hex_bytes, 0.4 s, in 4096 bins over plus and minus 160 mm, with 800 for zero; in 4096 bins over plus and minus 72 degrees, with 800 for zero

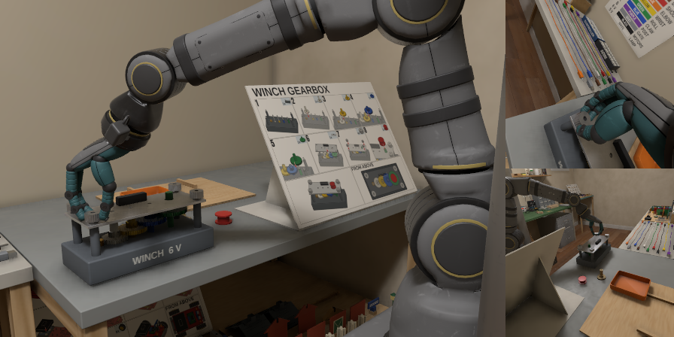R -224 189 614, 0 100 0, -94 0 35, 15, tips 11 25 104, 20 54 105, 5 52 104. Base. Camera 290, 0 20 98, 100 1 0

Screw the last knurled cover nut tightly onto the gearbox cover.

808800809800800800BAC7EA7A080F8028468087FC84280B800800800
